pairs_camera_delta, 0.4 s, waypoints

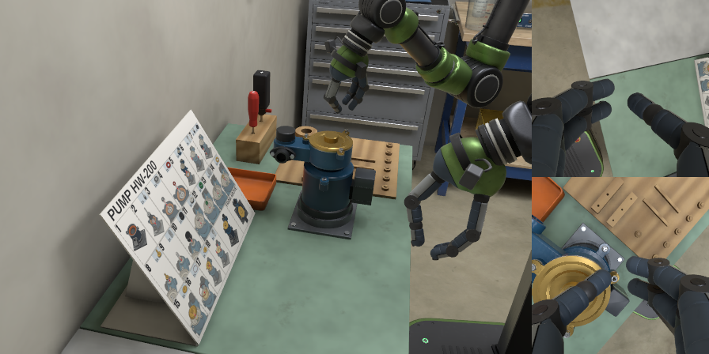R 179 -168 1195, 2 66 75, 83 -43 36, 14, tips 0 -17 146, 12 14 146, -12 14 147. L 227 89 720, -37 89 27, -83 -45 33, 13, tips 0 15 145, 12 -14 147, -12 -15 147. Base. Camera 740, 2 -85 -52

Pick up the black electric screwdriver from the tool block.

R: position x=-82 y=-75 z=+125 rotation rx=-5.4 ry=-15.5 rz=-8.1 grip=+40 thumb thumb_x=+0 thumb_y=-19 thumb_z=-1 index index_x=+0 index_y=+22 index_z=+0 middle middle_x=+0 middle_y=+21 middle_z=+0 | L: position x=+0 y=+0 z=+1 rotation rx=-0.1 ry=+0.0 rz=+0.0 grip=-1 thumb thumb_x=+0 thumb_y=-1 thumb_z=-1 index index_x=+0 index_y=+0 index_z=+0 middle middle_x=+0 middle_y=+0 middle_z=+0 | base forward=+0 left=+0 turn_left=+0.0
